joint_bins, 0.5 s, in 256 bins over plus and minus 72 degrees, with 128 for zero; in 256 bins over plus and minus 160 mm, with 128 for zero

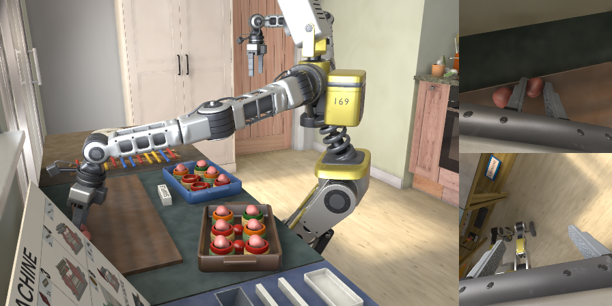R joints -10 128 28 110 -50 90 -147, 349 -307 311, 0 0 -100, 0 -100 0, 110. L joints 69 65 -72 31 -88 63 -15, 474 688 41, 32 12 -94, 36 -93 0, 30. Torso joints 350. Base. Camera -219 1364 502, 37 -88 -30, -92 -38 -2

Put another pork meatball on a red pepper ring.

128 128 128 128 128 128 128 255 133 135 127 142 123 134 137 64 128 128 128 128
